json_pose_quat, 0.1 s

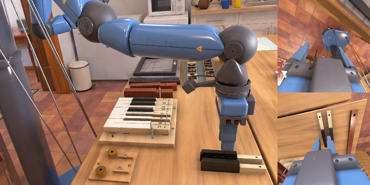R 516 -545 943, 0 0 -100, -35 -94 0, 24. L 300 300 1010, 0 0 -100, 0 -100 0, 94. Base. Camera 267 -950 1294, 12 89 -43, 98 -17 -9
{"right": {"position": [0.516, -0.545, 0.943], "rotation": [0.000, 0.984, -0.178, -0.001], "gripper": 0.024}, "left": {"position": [0.300, 0.300, 1.010], "rotation": [0.001, 1.000, -0.001, 0.001], "gripper": 0.094}, "base": [0.000, 0.000, 0.000]}

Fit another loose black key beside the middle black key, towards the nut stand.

{"right": {"position": [0.516, -0.544, 0.941], "rotation": [0.001, 0.984, -0.178, 0.000]}}
